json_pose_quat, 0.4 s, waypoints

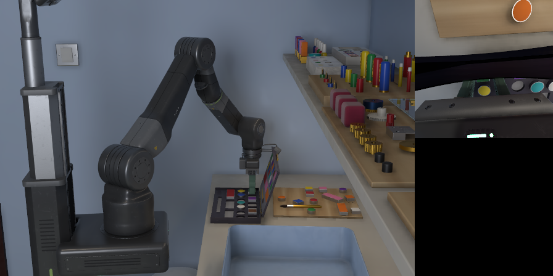R 473 386 27, 0 0 -100, -14 -99 0, 35. Base. Camera 182 -1568 731, 7 97 -25, 100 -7 -2
{"arm": {"position": [0.473, 0.386, 0.027], "rotation": [0.000, 0.998, -0.068, 0.000], "gripper": 0.035}, "base": [0.000, 0.000, 0.000]}

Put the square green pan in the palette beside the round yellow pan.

{"arm": {"position": [0.473, 0.389, 0.035], "gripper": 0.042}}
